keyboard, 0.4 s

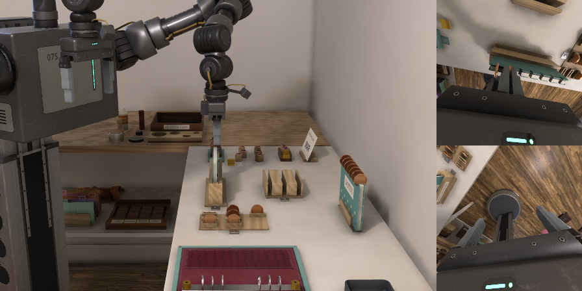R -284 228 1202, 0 100 0, -53 0 -85, 110. L -4 429 1522, 1 100 0, 0 0 -100, 3. Camera 570, 0 28 96, 100 0 0

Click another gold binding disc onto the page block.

L> z15
